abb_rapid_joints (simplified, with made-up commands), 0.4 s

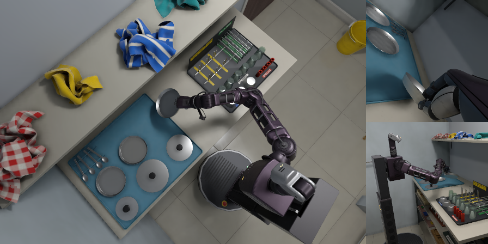R joints 60 38 -50 104 48 -70 16, 581 -92 186, 24 -2 -97, 80 57 18, 0, tips 15 37 103, 18 48 106, 3 45 105, -11 44 102, -23 46 92. Torso joints 712. Base. Camera 381 162 1290, 12 -17 -98, -81 -59 0
MoveAbsJ [59.7,37.5,-50.5,104.2,47.8,-70.4,15.8], v10, fine, tool0;
g_MoveTo 0.0;
Set_thumb [14.9,37.5,103.0];
Set_index [17.8,47.7,106.1];
Set_middle [2.7,44.8,104.8];
Set_ring [-11.0,44.2,102.1];
Set_little [-22.7,46.2,91.6];
Set_torso [711.9];
Set_base [0.0,0.0,0.0];

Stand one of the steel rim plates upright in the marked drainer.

MoveAbsJ [62.7,53.5,-52.9,112.7,49.4,-70.2,10.6], v300, fine, tool0;
Set_thumb [16.9,70.1,81.1];
Set_index [15.5,22.1,92.4];
Set_middle [3.8,36.6,100.2];
Set_ring [-9.6,39.8,100.0];
Set_little [-22.9,46.8,91.2];
Set_torso [713.0];
